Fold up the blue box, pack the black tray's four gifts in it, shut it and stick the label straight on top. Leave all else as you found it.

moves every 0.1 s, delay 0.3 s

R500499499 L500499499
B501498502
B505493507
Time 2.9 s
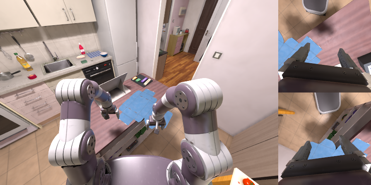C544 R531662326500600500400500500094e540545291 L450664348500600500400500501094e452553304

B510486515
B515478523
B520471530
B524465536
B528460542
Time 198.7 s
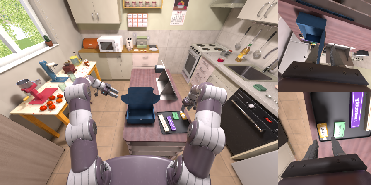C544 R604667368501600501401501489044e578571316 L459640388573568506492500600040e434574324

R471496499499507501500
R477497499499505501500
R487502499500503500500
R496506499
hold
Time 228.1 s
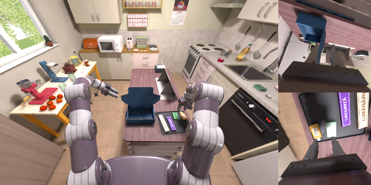C544 R594666369500600500400500498044e572568316 L459640388573568506492500600040e434574323

hold
R500501499
hold
hold
R508498499501498500500
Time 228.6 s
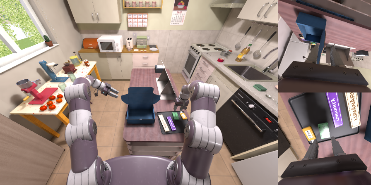C544 R588667369500600499400500503044e569568316 L459640388573568506492500600040e434574323

R517497499501496500500
R526496499501494500500
R531495499501493500500
R529495499501493499500
R523497499501495499500
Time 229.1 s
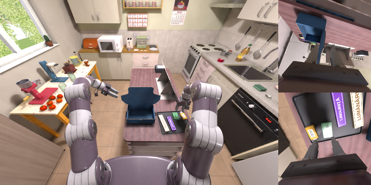C544 R593667369500600500400500499044e571568316 L459640388573568506492500600040e434574323

R512501499
R504505499500499500500
R500505499
hold
hold
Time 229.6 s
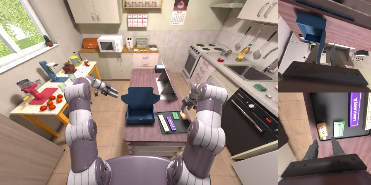C544 R604666369500600501401500490044e577570315 L459640388573568506492500600040e434574324

hold
R492498499500502500500
R482496499500504500500
R473495499499506500500
R469495499499507500500
R471495499499507500500
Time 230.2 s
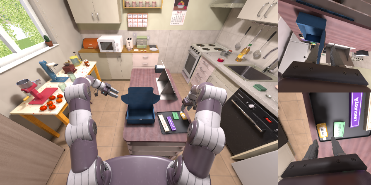C544 R603667369500600501400500491044e577571316 L459640388573568506492500600040e434574324

R477497499500505501500
R487501499500503501500
R496505499
R500505499
hold
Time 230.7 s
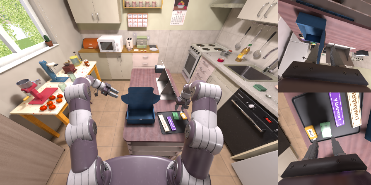C544 R589666369501600500400501502044e570567316 L459640388573568506492500600040e434574323

hold
hold
R508498499500498500500
R517497499501496500500
R526496498501494500500
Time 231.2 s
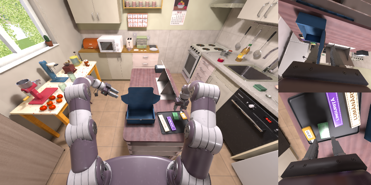C544 R588667369500600500400500503044e569568316 L459640388573568506492500600040e434574323

R531495498501492499500
R529495499501493499500
R522497499501495499500
R512502499
R504505499500499500500
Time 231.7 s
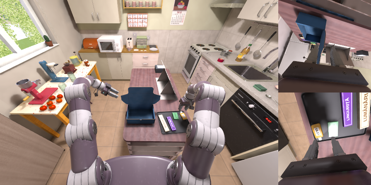C544 R599666369500600501400500493044e574569315 L459640388573568506492500600040e434574323

R500504499
hold
hold
hold
R492498499500502500500
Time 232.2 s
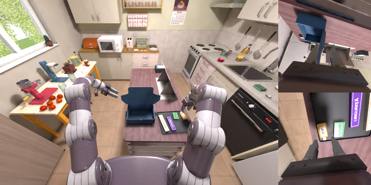C544 R604667368500600501401500489044e578571316 L459640388573568506492500600040e434574323

R483497499500504500500
R473496499499506500500
R468495499499507500500
R471496499499507501500
R478497499500505501500
R488501499500503501500
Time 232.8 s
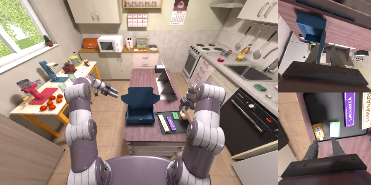C544 R597667369500600501400501495044e574569316 L459640388573568506492500600040e434574323

R496505499
R499505499
hold
R500499499
hold
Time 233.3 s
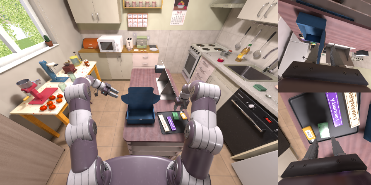C544 R588667369500600500400500503044e569567316 L459640388573568506492500600040e434574324

R502499499
R508498499500498500500
R516497499500496499500
R526496499501494499500
R531495499501492499500
R529495499501493500500
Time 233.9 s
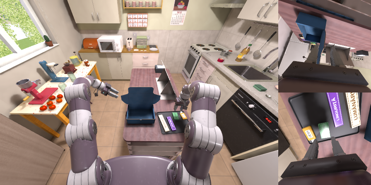C544 R589667369500600500400500502044e570568316 L459640388573568506492500600040e434574323

R522497499501495500500
R512501500501497499500
R504506499
R500505499
hold
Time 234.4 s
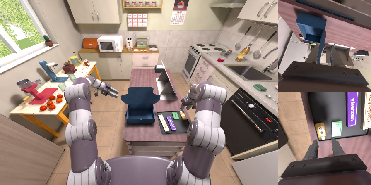C544 R603666369500600501400500490044e577570315 L459640388573568506492500600040e434574323

hold
hold
R492498499500502500500
R483497499500504500500
R473495499499506501500
